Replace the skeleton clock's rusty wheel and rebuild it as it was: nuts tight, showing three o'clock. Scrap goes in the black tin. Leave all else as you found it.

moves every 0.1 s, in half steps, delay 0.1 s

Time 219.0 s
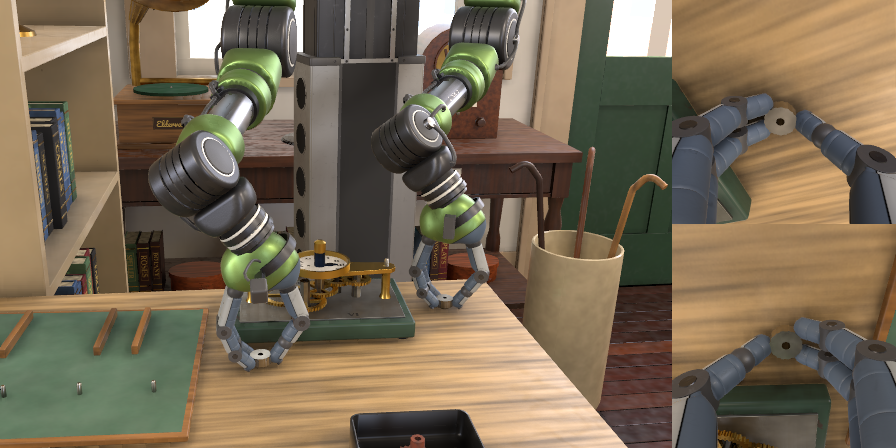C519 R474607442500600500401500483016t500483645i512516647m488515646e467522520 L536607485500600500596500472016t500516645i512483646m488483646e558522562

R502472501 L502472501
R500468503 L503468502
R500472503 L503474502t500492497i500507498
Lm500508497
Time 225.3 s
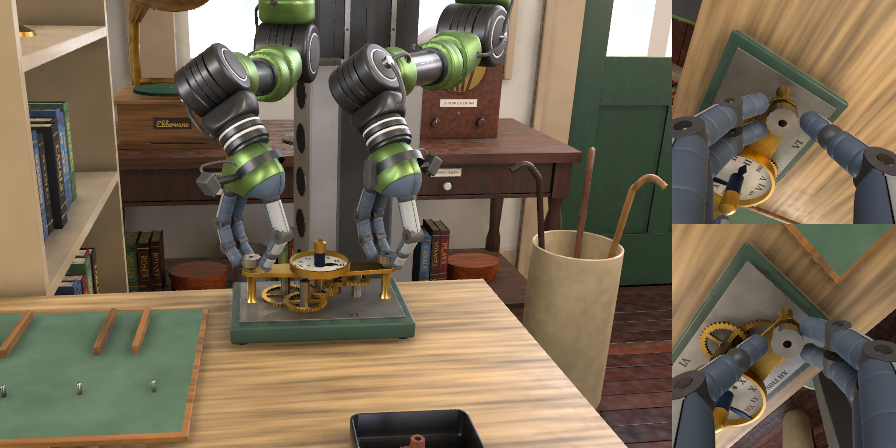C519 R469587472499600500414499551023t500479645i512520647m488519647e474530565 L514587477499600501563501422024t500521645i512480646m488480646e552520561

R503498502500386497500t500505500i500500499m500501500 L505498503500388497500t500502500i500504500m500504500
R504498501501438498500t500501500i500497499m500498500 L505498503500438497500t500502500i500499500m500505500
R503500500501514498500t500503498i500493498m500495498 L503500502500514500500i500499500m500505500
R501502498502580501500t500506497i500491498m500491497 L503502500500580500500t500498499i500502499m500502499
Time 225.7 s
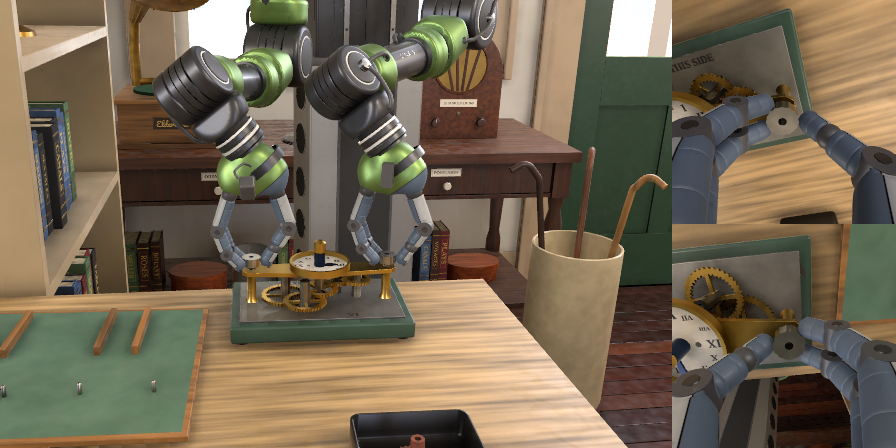C519 R469587473500600499401500486018t500484646i512520647m488518647e471531555 L514587477500600500598500478020t500521645i512483647m488483647e545513551

R500502500502626501500t500507497i500491498m500490497 L500502500500626500500t500494499i500505499m500504498
R500500500499648502500i500493498 L502502501498646499500t500491498i500508498m500505498
R500500500499654502500i500494498 L502500501498654499500m500505498
R500500500497654500500 L502500501497654500500i500508498m500506498
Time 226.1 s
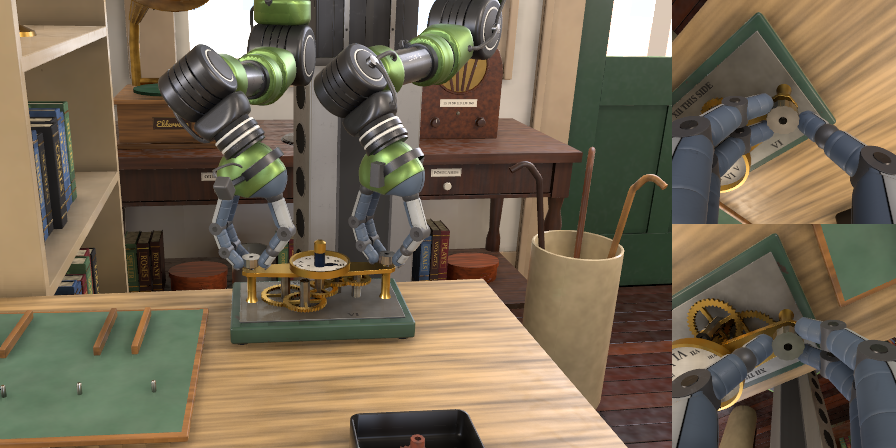C519 R468587472499600501407499537016t500484645i512517647m488517647e473531562 L513587477499600501574501433017t500518645i512483647m488485646e550519559

R500500500497650500500 L502500501496650499500t500493498
R502500501496642499500 L500500500494642501500
R502500501496614499500t500504499i500497499m500496499 L500500500494614501500t500496499i500504499m500503499
R502498501494572501500t500501500i500501500m500501500 L501500498496572502500t500499500i500499500m500499500
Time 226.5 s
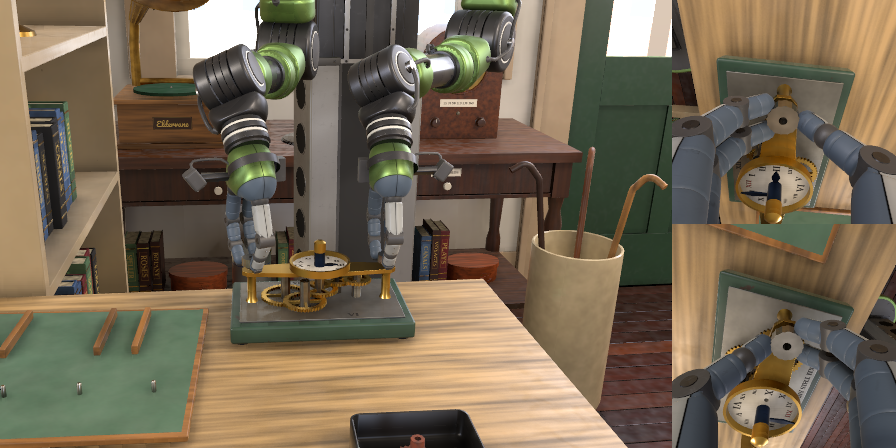C519 R468587472500600502463498593016t500483645i512517646m488516647e474530573 L513587477500600502502502400016t500518645i512484647m488486646e558524567

Rt500499500i500502500m500502500 Lt500502500i500498500m500498500
Rt500498500i500503500m500503500 Lt500503500i500498500m500497500
Rt500497500i500503500m500504500 Lt500504500i500498500m500497500
R502502501500502500500i500503500m500503500 L502500501t500501500
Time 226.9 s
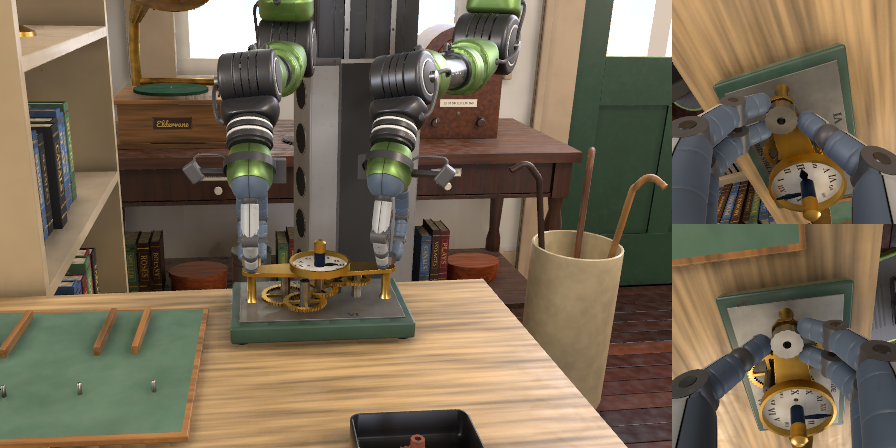C519 R468587472500600500493500600021t500481645i512519647m488518647e474529576 L513587477500600500472500404021t500520645i512481647m488483646e561525569

hold
Rt500499500i500501500m500501500
R500500503500480500500t500499500 L500500503500480500500
R502500504500442500500t500499500 L502500504500442500500m500500499
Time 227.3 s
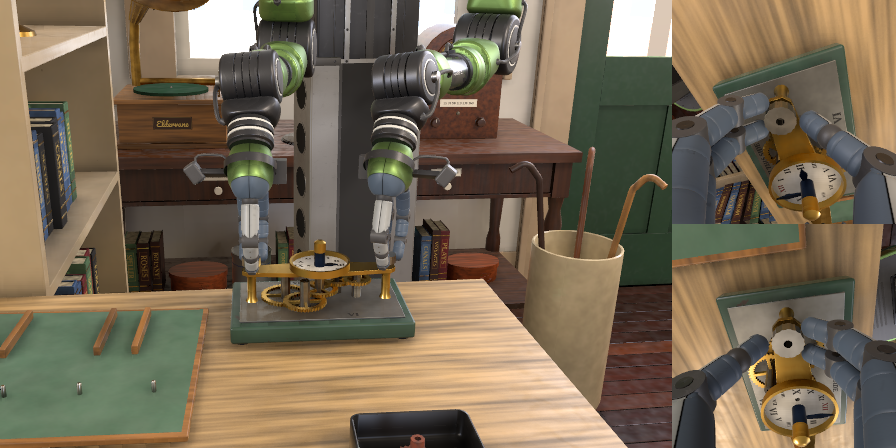C519 R468587472500600500494500600026t500479645i512522647m488521647e474529575 L513587477500600500471500404024t500521645i512480647m488481647e561525569

R502500504500404500500t500499500 L503500502500404500500
R503500502500374500500 L503500502500376500500t500501500i500499499m500498500
R503500500498358499500 L503502500498358499500
R503500500498348499500 L501500498498350499500m500498501
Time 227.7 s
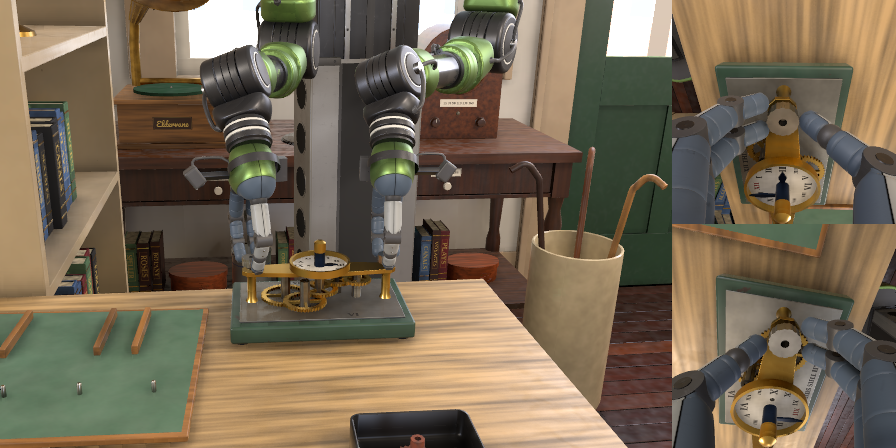C519 R468587472500600502455498589027t500478646i512522647m488521647e475530573 L514587477500600501511501401024t500521645i512480647m488481646e558524567

R503500500497346498500t500505500i500495500m500494500 L503500500498346499500t500496500i500505500m500504500
R503498502498344496500 L502498501498344499500i500504500m500504500
R502498504500356497500t500505500i500495500m500494500 L503498502500356497500t500496500i500504500m500505500
R502498504500396497500t500505500i500499500m500499500 L504498505500396497500i500500501m500504500
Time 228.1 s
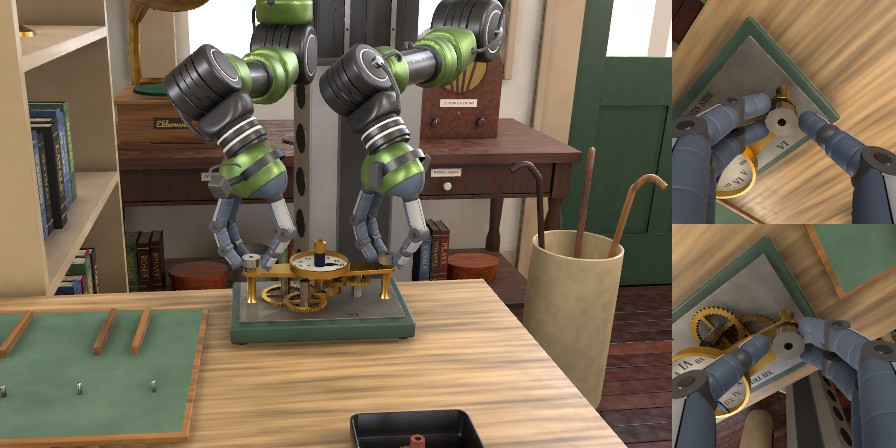C519 R468588472499600500404499527021t500481646i512519647m488518647e473531561 L514587477499600500581501441020t500519645i512482646m488482646e549518557

R503498502501452498500t500505500m500500499 L505498503500452497500t500501500m500505500
R503500500500528500500t500502499i500496498m500495498 L503500502500528500500t500499500i500502500m500501500
R501502498502590501500t500504497i500493497m500491497 L502502501500590500500t500495498i500505498m500503498
R501502498500632503500t500507496i500490497m500489496 L500502503500632500500t500493498i500506498m500504498
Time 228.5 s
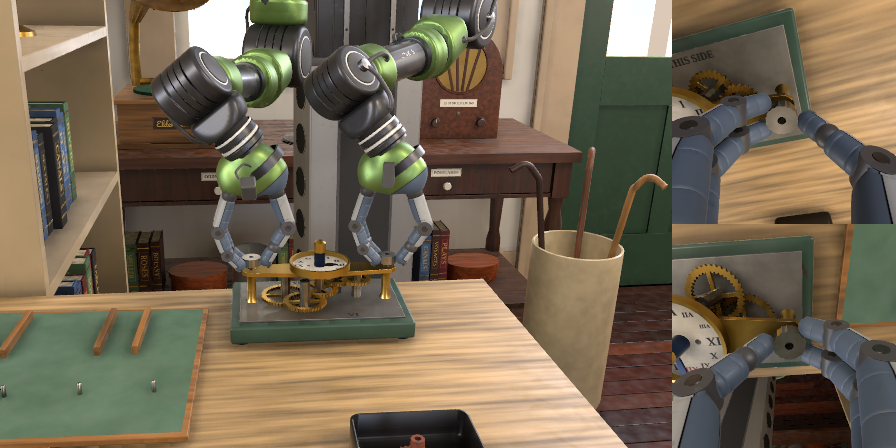C519 R469587473501600500401501489018t500484646i512519647m488518647e471531555 L514587477500600500597500476019t500519646i512482647m488484647e545513551

R500500500499648502500t500508497i500492498m500490497 L500502503498648499500m500504498
R500500500497654500500i500493498 L499500502498654499500t500493498i500506498m500505499
R500500500497654500500 L499502502497654500500t500492497i500507497m500505498
R500498500497646500500 L499500502497648500500
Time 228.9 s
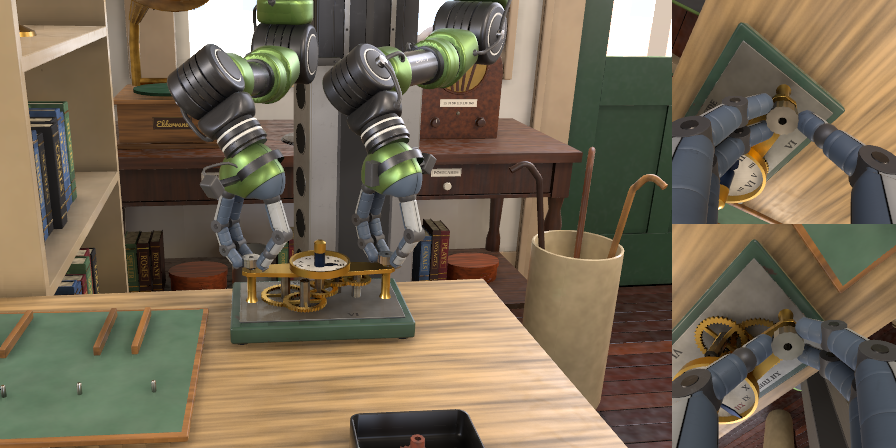C519 R468588472499600501419499559016t500484645i512517646m488517647e474530566 L513587477499600501556501417017t500518645i512483647m488485646e552521562

R500498500497638500500 L500500500494640501500i500506498
R500498500496604499500 L500500500494606501500
R502498501494564501500 L501498498494564501500
L501500498496530502500
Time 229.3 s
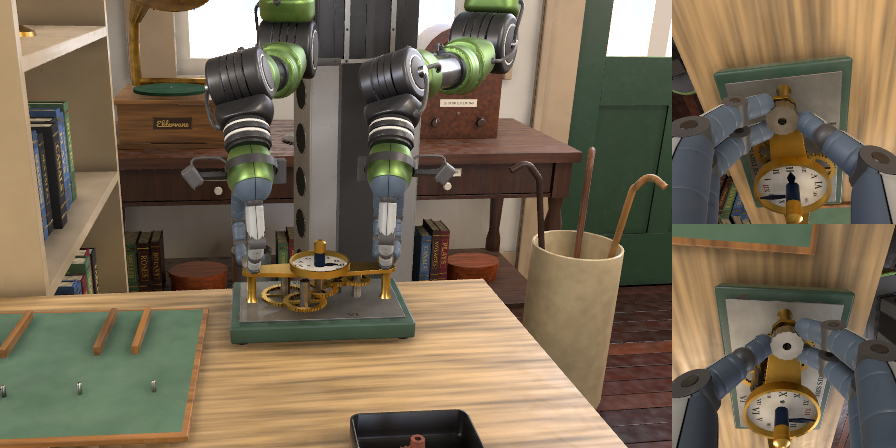C519 R468588472500600502481498598016t500483645i512517646m488516647e474529574 L513587477501600501483501401016t500517645i512483646m488485646e560525568

hold
hold
hold
hold
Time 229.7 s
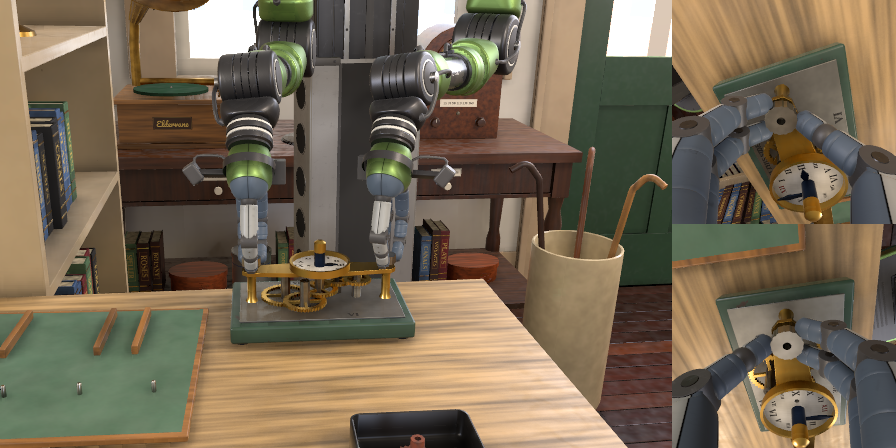C519 R468587472500600500494500600016t500483645i512517646m488516647e474529576 L513587477500600500471500404016t500517645i512483647m488485646e561525569

R502498501500494500500t500506498i500496499m500495498 L502498501499494502500t500496499i500505499m500504499
R502498501500484500500t500501500i500499500m500499500 L503498500500482500500t500499500i500501500m500501500
R503498502500450500500t500499500i500501500m500501500 L504498501500450500500t500501500i500499500m500499500
R503498502502414501500t500497500i500502500m500502500 L504500501500414500500t500502500i500498500m500498500
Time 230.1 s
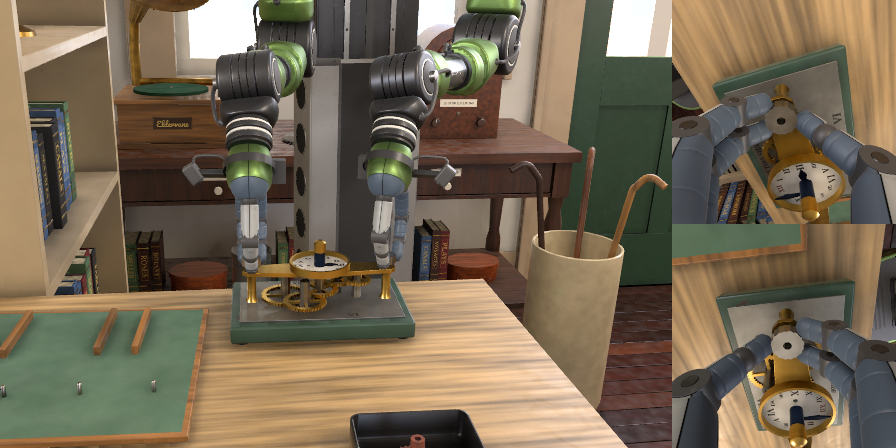C519 R468587472500600500489500599018t500483645i512518647m488517647e474529576 L513587477500600500475500403018t500518645i512482647m488484646e561525569

R505500503502382501500t500496500i500503500m500503500 L503500502500382500500t500503500i500497500m500497500
R503500502500362500500m500504500 L503502502500362500500
R503500502498350499500t500498500m500504500 L502500501498352499500
R502500501497346498500t500504500i500495500m500495500 L502500501498346499500t500497500i500505499m500503500
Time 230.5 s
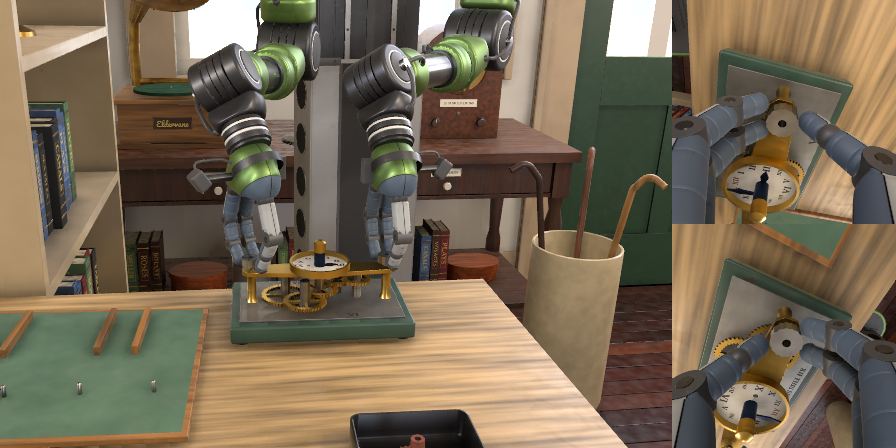C519 R469587472499600502434498575025t500479646i512521647m488520647e475530571 L514587477499600501536502407024t500520645i512479647m488481647e556523566

R502500501498344496500t500505500i500494500 L502498501498344499500t500496500i500506499m500505500
R502500504500350497500t500505500i500494499m500494499 L503498502498350499500i500506500m500505500
R503498502500386497500t500505500i500499499m500499499 L505498503500388497500t500501500i500502500m500501500
R503498502501438498500t500502499i500496499m500496499 L505498503500438497500t500497499i500502499m500502499
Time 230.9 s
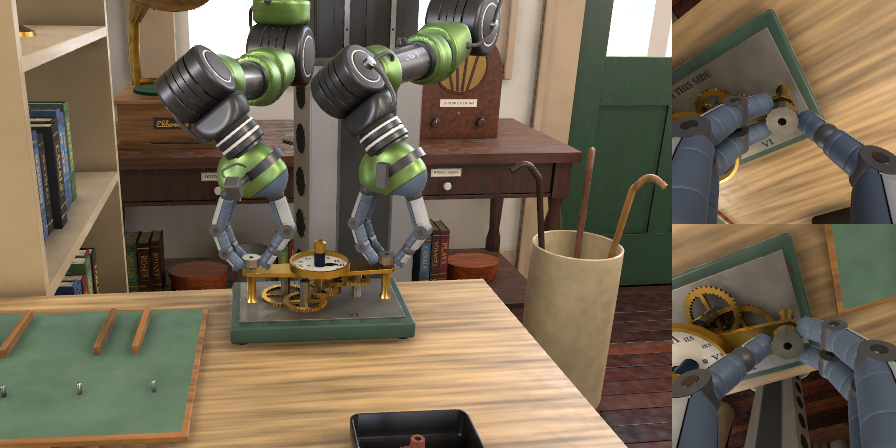C519 R468587473499600500400499502018t500483646i512518647m488517647e472531559 L514587477499600500593501464018t500519646i512483647m488484647e547516555

R503498500500514500500t500505498i500493498m500493498 L503500502501514498500t500493498i500504498m500504498
R501500498502580501500t500507497i500490497m500490497 L500500500500578500500t500491497i500506497m500507497
R501500498502626501500t500508497 L500500500500624500500
R501500498500646500500 L500500500497646500500i500507498m500507498
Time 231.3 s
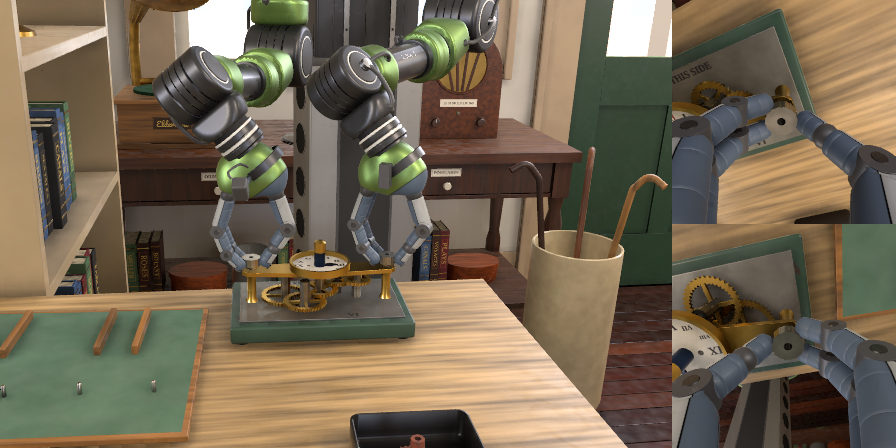C519 R468587472500600500400500507016t500484645i512517647m488517647e472531557 L514587477500600501591501458017t500517645i512483646m488484646e546515553

R500498500499654502500 L500500500497654500500t500495499i500505499m500504499
R500498500497656500500 L500500500497654500500t500494498m500505498
R500498500497650500500 L499500502497648500500t500493498i500506498m500506498
R500498500496642499500 L499498502497640500500t500492497i500507497
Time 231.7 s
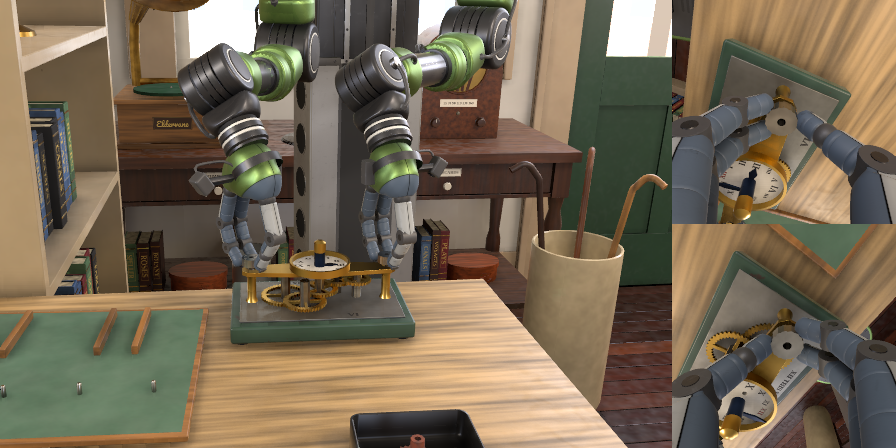C519 R468587472499600502437498578016t500484645i512517647m488516647e474530568 L514587477500600502531502405017t500517645i512483647m488484646e554522564

R500498500494614501500t500504499i500496499m500496499 L500498500496614502500t500496499i500503499m500503499
R502498501494574501500t500501500i500501500m500501500 L500498500496572502500t500500501i500499500m500499500
Rt500499500i500502500m500502500 Lt500502500i500498500m500498500
Rt500498500i500503500m500503500 Lt500503500i500497500m500498500
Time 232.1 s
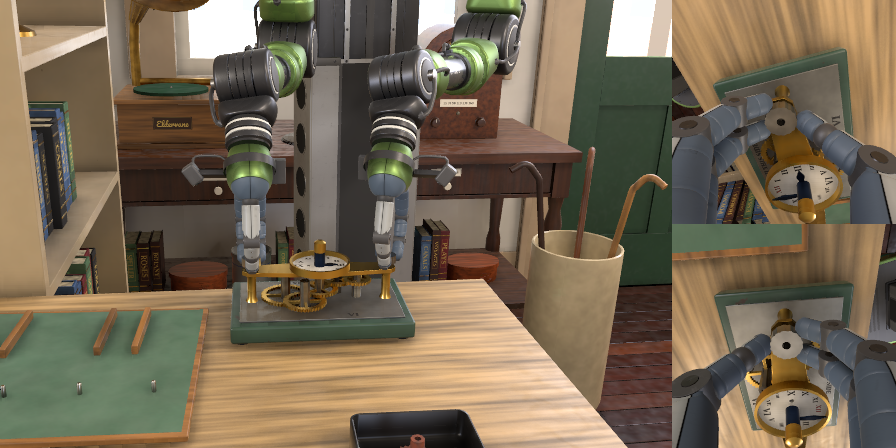C519 R468587472500600501490499600018t500482646i512518647m488517647e474529575 L513587477500600500474500404019t500518646i512482647m488482647e560525569

Rt500497500i500504500m500504500 Lt500504500i500497500m500497500
Rt500496500i500504500m500505500 Lt500502500
R500502500i500502500m500503500
Rm500501499 L500502503t500501500
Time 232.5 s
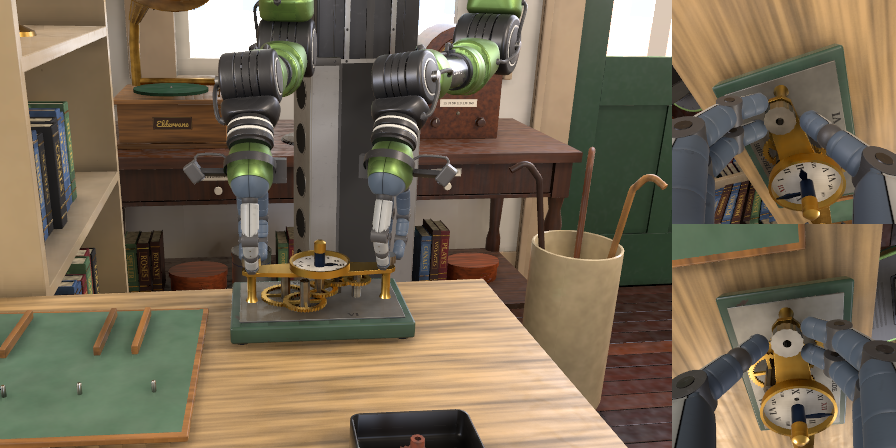C519 R468587472500600500494500600026t500479646i512522647m488521647e474529576 L513587477500600500471500404025t500521646i512479647m488480647e561525569

Ri500499499
R500500503
R502500504500480500500 L500502503500480500500
R502500504500442500500 L502502504500442500500m500499500
R503502502500404500500 L503502502500404500500
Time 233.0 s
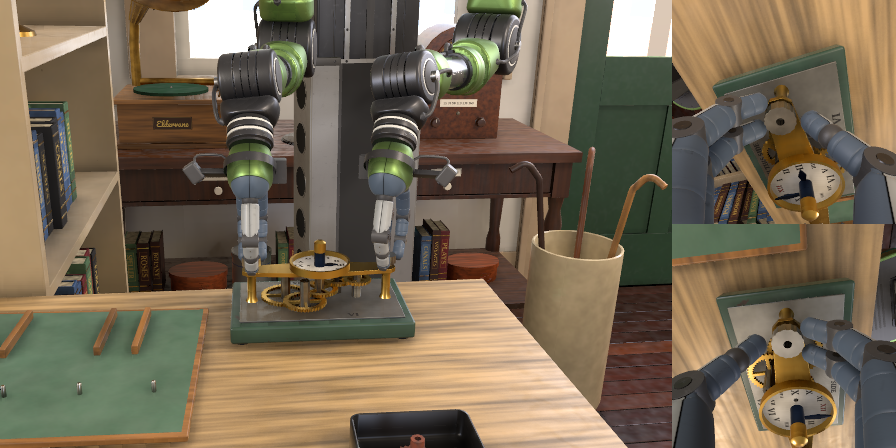C519 R468587472500600500489500599027t500477646i512521646m488521646e474529575 L513587477500600500476500403026t500522646i512479647m488479647e561525569

R503500502500376500500 L503500502500376500500
R503500500498358499500 L503500500498358499500
R504500501498350499500 L501498498498350499500
R503498500497344498500t500506499i500496500m500495500 L503500500498346499500t500495500i500506500m500506500
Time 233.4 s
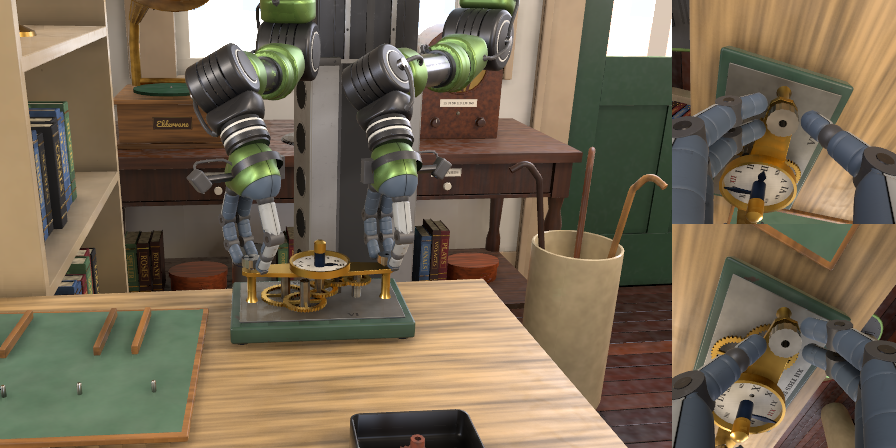C519 R468587472499600501431498572027t500477646i512521646m488521646e475530570 L514587477499600501540501408027t500522646i512479647m488478647e556523565

R503498502500344497500 L503500502498344499500
R502498504500354497500t500506500i500496500 L505498503498356499500t500495500i500506500m500506500
R502498504501396498500t500505500i500501500m500501500 L505498503500396497500i500501500m500506500
R503498502501452498500t500501500i500499500m500499500 L503498502500452497500t500497499i500502499m500503499
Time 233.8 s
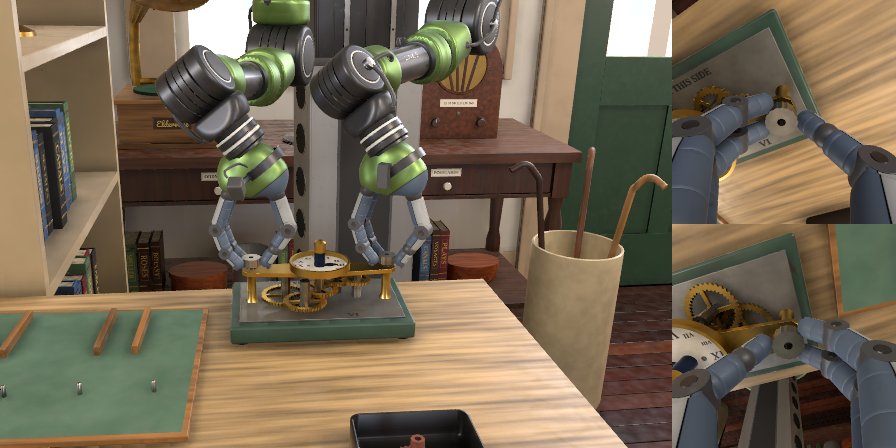C519 R468587473500600500400500498019t500483646i512519647m488518647e472531558 L514587477499600500594501466018t500518646i512483647m488483647e547516555

R502500501500528500500t500502499i500496499m500496499 L502500501501528498500t500494498i500505498m500505498
R500502500502590501500t500505497i500494498m500492497 L500500500500590500500t500491496i500509496m500508496
R500500500500630500500t500508497i500493498m500491497 L500500500500632500500t500492497i500508497
R502500501500648500500t500506498i500496499m500492498 L500498500499648502500t500495498i500506498m500505498
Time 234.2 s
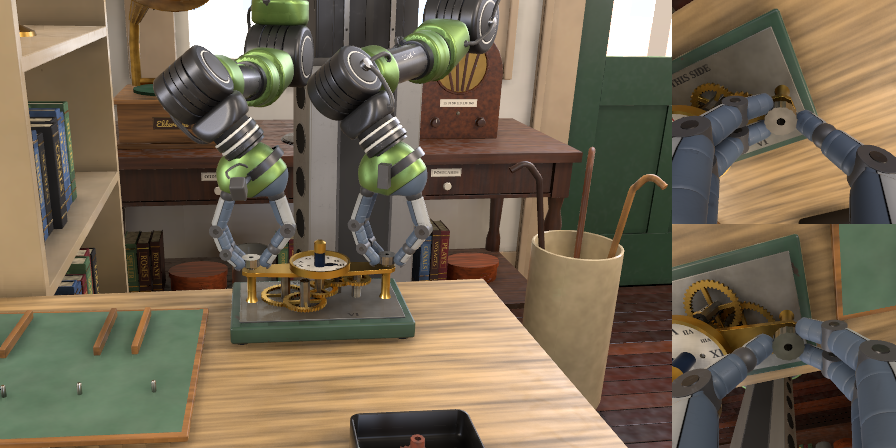C519 R468587472499600500401499512017t500484645i512517646m488518646e472531557 L514587477500600500589500454016t500517645i512483647m488484647e546515554

R502500501498654499500t500505498i500497499m500494498 L500498500497654500500
R500500500497654500500t500506498m500493498 L499498502497652500500
R499500502497648500500i500496499 L499498502497646500500t500493498i500506498
R500498503497638500500t500507497m500492498 L499498502497638500500t500492497i500507498m500506498
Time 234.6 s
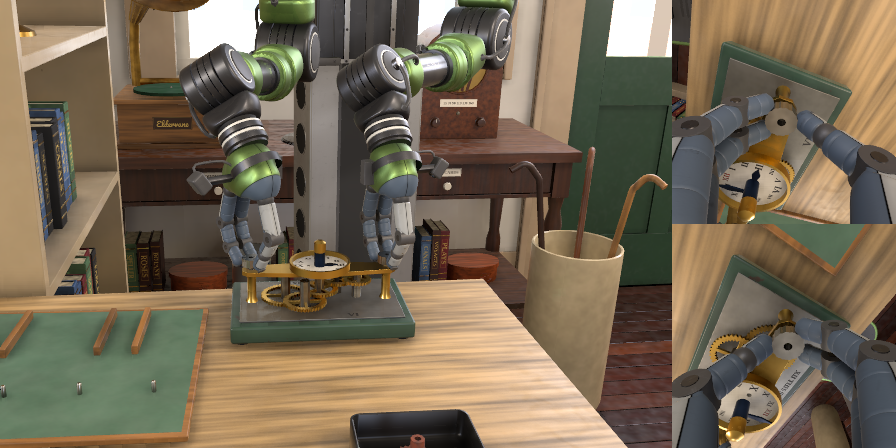C519 R468587472500600502441498581017t500484645i512517646m488518646e474530569 L513587477500600501527501404017t500518645i512484647m488484647e555523564

R502498501494604501500i500496499m500493498 L498498499496606502500
R502498501494564501500
L500498500496528502500
Lm500507497
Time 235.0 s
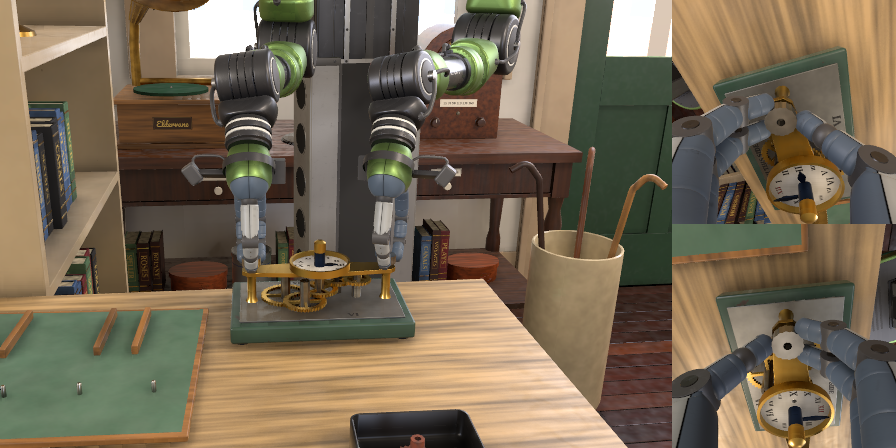C519 R468587472500600500492500600016t500484645i512517646m488517646e474529575 L513587477501600500473500404016t500517645i512484647m488483647e560525569

Lt500494498i500505498m500505498
Lt500495498
R503500502500498500500t500505498i500497499m500496498 L500498500500498503500t500497499i500504499m500504499
R503500502500492500500t500501500i500499500m500499500 L502498501500494503500t500499500i500501500m500501500
R503500502500478500500t500499500i500501500m500501500 L502498501500478500500t500501500i500499500m500499500
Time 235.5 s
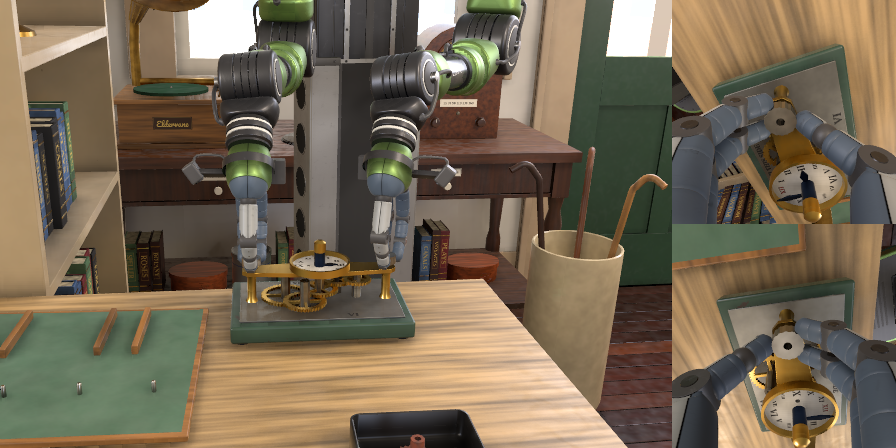C519 R468587472500600500494500600017t500484645i512517646m488517646e474529576 L513587477500600500471500404017t500517645i512483647m488483647e561525569

R505500503502444501500t500497500i500502500m500502500 L502500501500444500500t500503500i500498500m500498500
R505500503502408501500t500497500i500503500m500503500 L503502502500408500500t500504500i500497500m500497500
R505500503500376500500 L502502504500376500500
R503500502498358499500 L503502502500358500500i500497500
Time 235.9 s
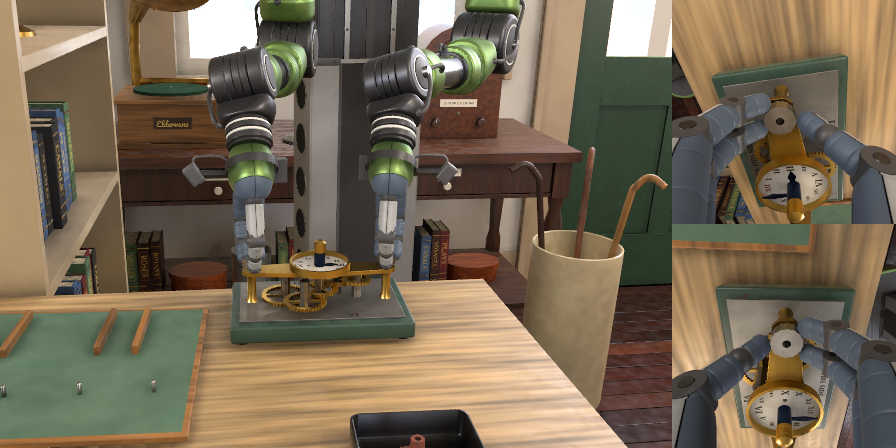C519 R468587472500600501471499596022t500481645i512520647m488519647e474529574 L513587477500600500494500400022t500520645i512481647m488480647e559525568

R502500501498348499500t500498500 L502500501498350499500t500501500i500498499m500499499
R503498500497346498500t500504500i500495500m500495500 L502500501498346499500t500496500i500507499m500507499
R502500501498344499500 L503500502498344499500i500506499m500506499
R503500502500354497500i500495500m500495500 L505498503498354499500t500496500i500505500m500505500
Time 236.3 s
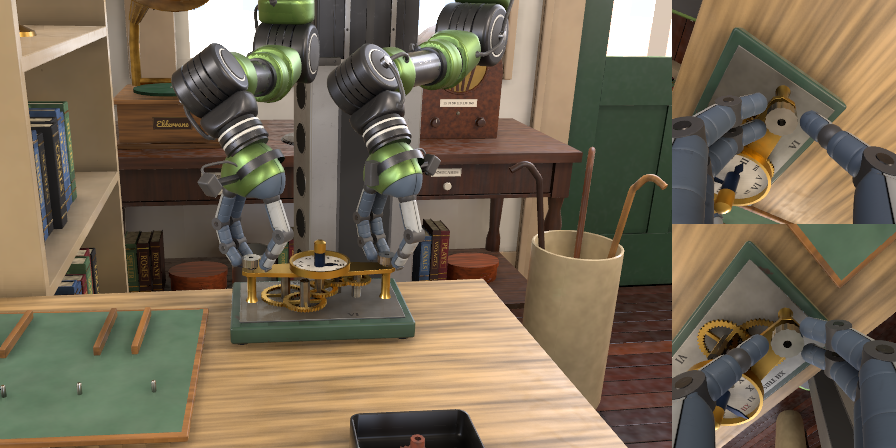C519 R468587472499600500412499547023t500480645i512520647m488520647e474530565 L514587477499600501566501425024t500521645i512480647m488480647e551520560

R503498502501396498500t500504501i500500499m500500499 L505498503500396497500t500501500i500499500m500505500
R503498502501452498500t500502499i500497499m500497499 L503498502501452498500t500497499i500502499m500501499
R502500501500528500500t500505498i500494498m500494498 L502500501501528498500t500494498i500505498m500504498
R502500501502590501500t500507496i500491497m500490497 L502500501500590500500t500493498i500506498
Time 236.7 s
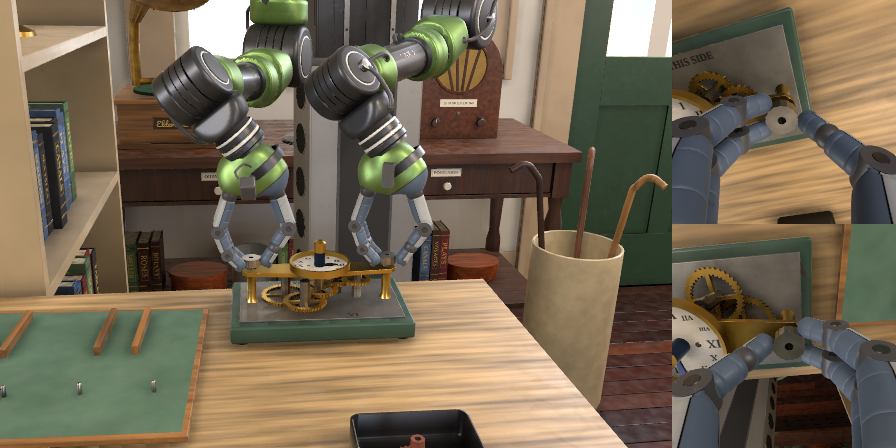C519 R469587472500600500401500486018t500484646i512519647m488519647e471531555 L514587477500600499598500479019t500519645i512482647m488484647e545513551

R502500501502632501500i500493498 L502500501500632500500t500495498
R502500501500648500500t500505498i500495499m500492498 L502500501498648499500
R502500501498654499500t500506498m500491497 L500500500498654499500t500495498i500506498
R500500503497654500500i500494498 L499500502497654500500t500494498i500507498m500504499
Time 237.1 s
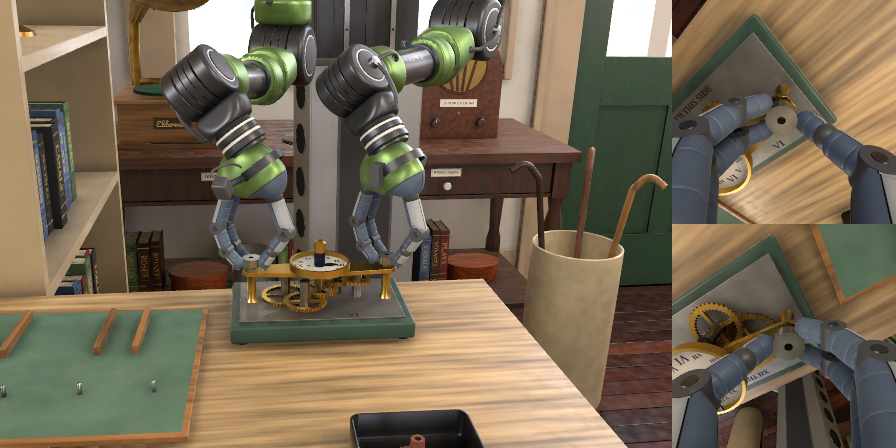C519 R468587472499600501409499540017t500484645i512517647m488518647e473531563 L514587477499600501571501430017t500517645i512483646m488484646e550519559

R500498503497648500500 L499498502497648500500t500493498m500505499
R500498503497638500500m500493498 L500498500496638502500
R502498501496606499500t500503499i500498500m500497499 L500498500496604502500t500497499i500503499m500502499
R503498500494564501500t500501500i500501500m500501500 L501498498496564502500t500501500i500499500m500499500
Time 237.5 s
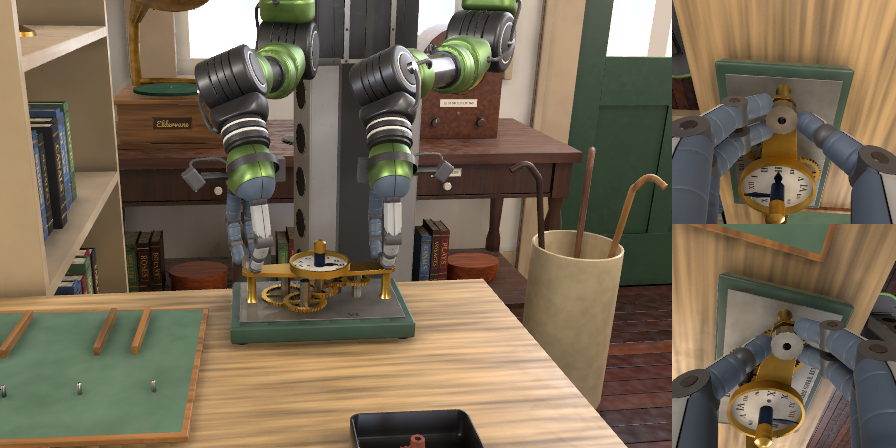C519 R468587472500600502466498594016t500483645i512516646m488517646e474529573 L513587477501600502498502400016t500517645i512483646m488485646e558524567

Rt500499500i500503500m500503500 Lt500502500i500498500m500498500
R504500501t500498500i500504500m500504500 L502500501t500503500i500497500m500497500
R503502502500504500500t500497500i500503500
R500502503
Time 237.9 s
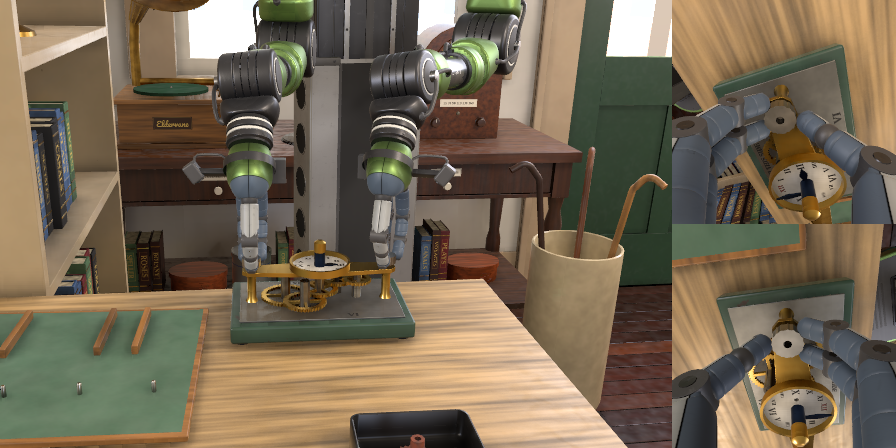C519 R468587472500600500493500600021t500481645i512520647m488519647e474529575 L513587477500600500471500404021t500519645i512480647m488482647e561525569

Ri500501500
Lm500499499
R500500503499472502500t500499500 L500500503500472500500
R502500504499434502500 L503502502500434500500
